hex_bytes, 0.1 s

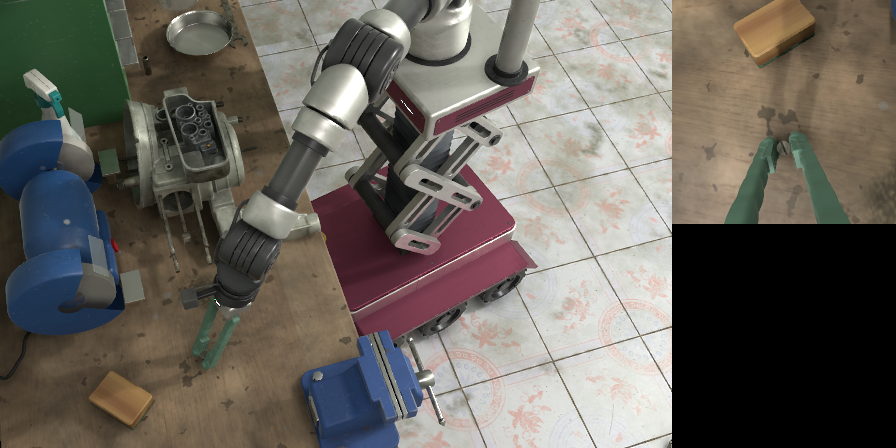R -186 1222 552, -34 91 -25, -61 -1 79, 13. Camera 1244, 3 83 56, 100 -3 0

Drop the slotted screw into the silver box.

8377FC791800800800EFA
